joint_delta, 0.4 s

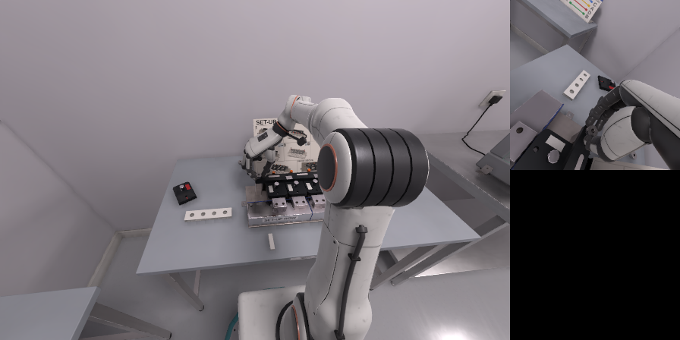R joints 6 14 94 7 96 -136, 554 74 954, -2 -1 -100, -3 100 -1, 16, tips 21 48 176, 34 84 178, 9 86 177, -14 57 88, -30 57 79. Torso joints 383. Base. Head -6 42. Camera 24 147 1457, 74 -8 -67, -10 -99 0

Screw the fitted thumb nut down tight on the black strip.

R491345683643153934485t503529489i497486495m499487494r500502494l500501496 B500500500
